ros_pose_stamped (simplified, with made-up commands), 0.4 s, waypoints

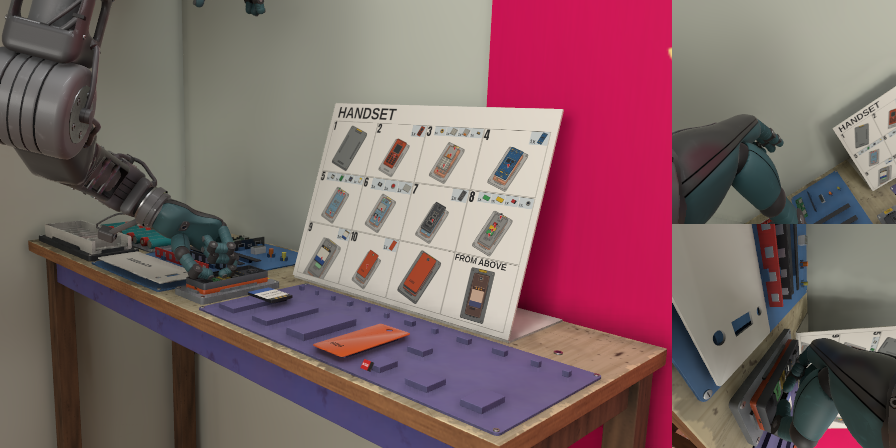R 231 -144 24, -3 -78 -63, 100 1 -7, 5, tips 17 32 106, 18 59 108, 6 44 67, -10 41 60. L 340 -21 445, 0 0 -100, -100 0 0, 96, tips 15 12 123, 21 -106 124, 4 -106 125, -13 -107 122. Base. Camera -343 -997 296, 68 71 -18, 73 -69 2
right_pose: {position: {x: 0.2312, y: -0.1436, z: 0.0237}, orientation: {x: 0.623, y: 0.652, z: -0.325, w: 0.284}}
right_gripper: {position: 0.0045}
right_thumb: {thumb_x: 0.0168, thumb_y: 0.0322, thumb_z: 0.1061}
right_index: {index_x: 0.0183, index_y: 0.0594, index_z: 0.1077}
right_middle: {middle_x: 0.0064, middle_y: 0.0441, middle_z: 0.0675}
right_ring: {ring_x: -0.0097, ring_y: 0.0413, ring_z: 0.0600}
left_pose: {position: {x: 0.3398, y: -0.0208, z: 0.4455}, orientation: {x: -0.707, y: 0.707, z: 0.000, w: 0.000}}
left_gripper: {position: 0.0960}
left_thumb: {thumb_x: 0.0151, thumb_y: 0.0120, thumb_z: 0.1231}
left_index: {index_x: 0.0211, index_y: -0.1057, index_z: 0.1242}
left_middle: {middle_x: 0.0040, middle_y: -0.1063, middle_z: 0.1253}
left_ring: {ring_x: -0.0125, ring_y: -0.1069, ring_z: 0.1216}
base: {forward: 0.0000, left: 0.0000, turn_left: 0.000}

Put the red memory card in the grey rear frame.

right_pose: {position: {x: 0.2312, y: -0.1436, z: 0.0294}, orientation: {x: 0.623, y: 0.652, z: -0.325, w: 0.284}}
right_gripper: {position: 0.0067}
right_thumb: {thumb_x: 0.0169, thumb_y: 0.0308, thumb_z: 0.1062}
right_index: {index_x: 0.0183, index_y: 0.0610, index_z: 0.1072}
right_middle: {middle_x: 0.0064, middle_y: 0.0441, middle_z: 0.0686}
right_ring: {ring_x: -0.0098, ring_y: 0.0413, ring_z: 0.0610}
left_pose: {position: {x: 0.3400, y: -0.0208, z: 0.4454}, orientation: {x: -0.707, y: 0.707, z: 0.000, w: 0.000}}
base: {forward: -0.0001, left: 0.0000, turn_left: 0.000}
